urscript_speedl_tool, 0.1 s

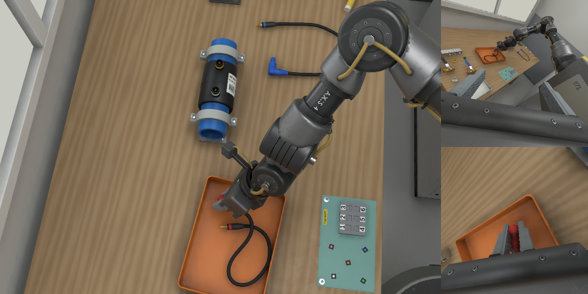R -17 1130 304, -50 86 -5, 46 32 83, 16. L 349 749 -226, -34 36 87, 84 -29 45, 110. Camera 1172, -2 93 36, 100 2 0

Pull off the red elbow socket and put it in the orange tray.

speedl(in_tool([-0.005, 0.006, 0.007, 0.00, 0.00, 0.05]), a=5) # right
rq_move(254) # right
speedl(in_tool([0.000, 0.000, 0.000, 0.00, 0.00, 0.00]), a=5) # left
rq_move(0) # left
